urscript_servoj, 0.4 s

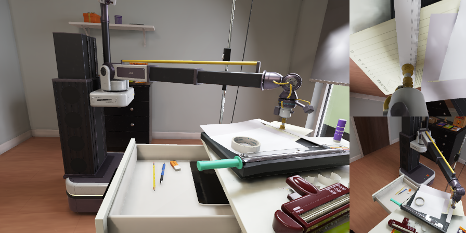R joints 36 91 276 276 0 -91 23, 887 -604 147, 0 -1 -100, -85 -52 0, 0. Torso joints 468. Camera 394 -1347 401, 5 96 -27, 100 -4 4
servoj([0.6242, 1.5875, 0.276, 0.276, -0.0057, -1.5868, 0.3980])
rq_move(255)
set_torso([0.468])

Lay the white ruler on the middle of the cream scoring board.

rq_move(0)
